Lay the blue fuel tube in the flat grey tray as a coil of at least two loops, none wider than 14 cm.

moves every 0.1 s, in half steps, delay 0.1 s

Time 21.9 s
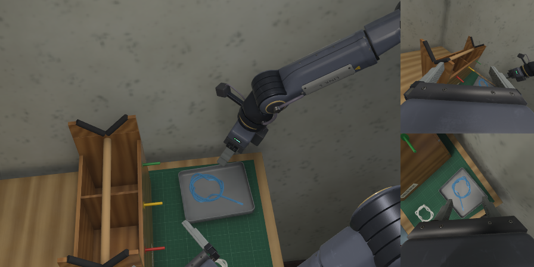C551 R498764455462592507545512589070e590676460 L466728376446520582577472557110e551660343

hold
hold
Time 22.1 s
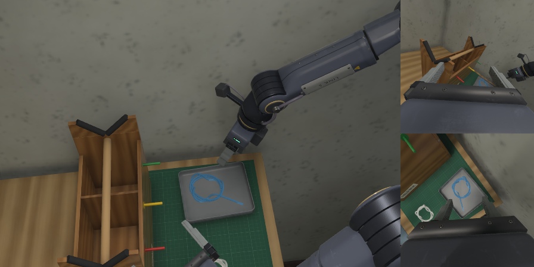C551 R498764455462592507545512589070e590676460 L465728376446520582577472557110e551660343

hold
hold
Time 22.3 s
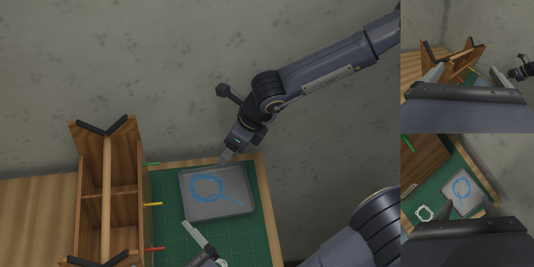C551 R498764455462592507545512589070e590676460 L465728376446520582577472557110e551660343

hold
hold
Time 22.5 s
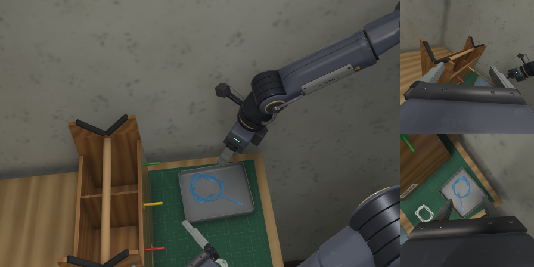C551 R498764455462592507545512589070e590676460 L465728376446520582577472557110e551660343

hold
hold
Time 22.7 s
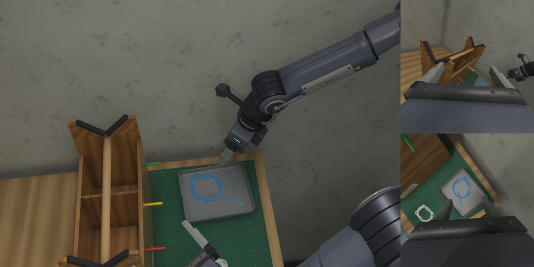C551 R498764455462592507545512589070e590676460 L465728376446520582577472557110e551660343

done
